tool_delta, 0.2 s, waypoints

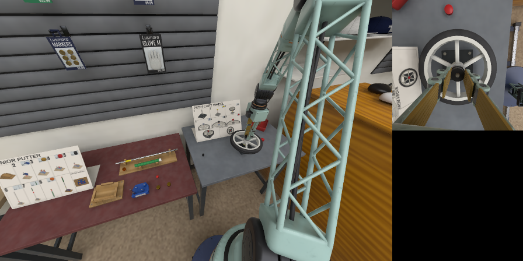R 384 657 706, 0 100 0, 13 0 -99, 34. Camera 798, 0 66 75, 100 0 0

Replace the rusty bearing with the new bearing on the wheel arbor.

R500500500500500539466
